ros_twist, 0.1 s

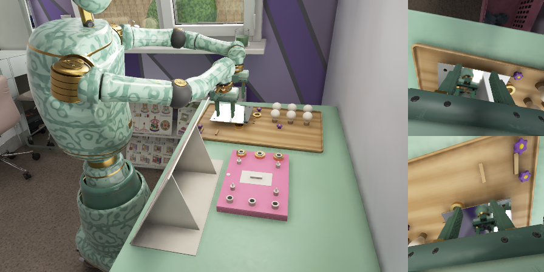R 548 71 77, 2 7 -100, -94 34 1, 53. L 619 261 72, -2 -8 -100, 94 -33 1, 53. Base. Camera 461 -1063 700, -1 84 -54, 100 -3 -7

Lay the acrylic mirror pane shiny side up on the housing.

right_twist: {linear: {x: 0.002, y: 0.002, z: -0.011}, angular: {x: 0.00, y: 0.00, z: 0.00}}
right_gripper: {position: 0.053}
left_twist: {linear: {x: 0.000, y: 0.000, z: 0.000}, angular: {x: 0.00, y: 0.00, z: 0.00}}
left_gripper: {position: 0.053}
cmd_vel: {linear: {x: 0.000, y: 0.000}, angular: {z: 0.00}}
